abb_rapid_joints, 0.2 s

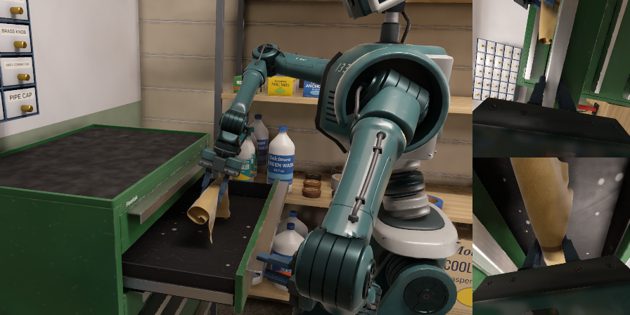R joints 102 29 -126 114 -109 47 1, 429 -79 869, 23 17 -96, -97 -1 -24, 35. L joints 29 53 -124 115 -90 -89 33, 253 169 823, 94 -34 0, 0 0 -100, 24. Torso joints 408. Base. Camera 181 932 1265, 17 -95 -26, -98 -19 3
T_ROB_R: MoveAbsJ [101.6,28.8,-126.2,113.6,-109.2,47.3,0.8], vmax, fine, tool0;
T_ROB_R: g_MoveTo 35.5;
T_ROB_L: MoveAbsJ [28.7,53.2,-123.7,115.1,-90.0,-89.2,33.1], vmax, fine, tool0;
T_ROB_L: g_MoveTo 23.8;
Set_torso [408.4];
Set_base [0.0,0.0,0.0];

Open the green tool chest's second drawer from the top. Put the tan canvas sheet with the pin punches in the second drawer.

T_ROB_R: MoveAbsJ [96.0,28.8,-125.4,111.6,-108.6,47.3,-1.2], vmax, fine, tool0;
T_ROB_R: g_MoveTo 26.4;
T_ROB_L: MoveAbsJ [28.8,52.8,-123.4,115.1,-89.6,-88.9,33.3], vmax, fine, tool0;
T_ROB_L: g_MoveTo 0.0;
Set_torso [409.5];
